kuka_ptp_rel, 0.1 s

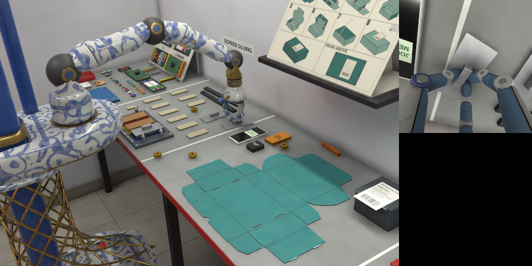R joints -5 73 -24 55 28 57 -100, 673 -67 23, 1 -1 -100, 15 99 -1, 12, tips 0 -19 146, 10 7 144, -9 7 145. Torso joints 557. Base. Camera -168 -1414 808, 39 79 -47, 87 -48 -7

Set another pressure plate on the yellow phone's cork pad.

PTP_REL {A1 -0.40, A2 -1.95, A3 -0.51, A4 1.28, A5 -0.08, A6 0.87, A7 -0.27}
GRIP(0.0)
